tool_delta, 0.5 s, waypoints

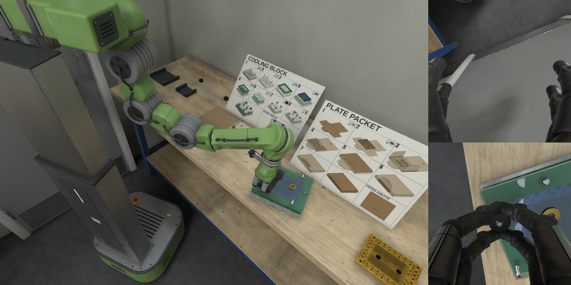R 185 761 519, -1 100 0, 72 1 69, 0, tips 20 -3 144, 18 4 145, -18 3 145, -18 -2 144. L -847 840 1011, 0 100 0, -93 0 -36, 126, tips 18 74 147, 18 -74 147, -18 -74 147, -18 74 147. Base. Camera 832, 0 71 70, 100 0 0

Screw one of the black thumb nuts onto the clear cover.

R499500499500500542500t499512494i500479488m500480488r500519489 L500500500 B500500500
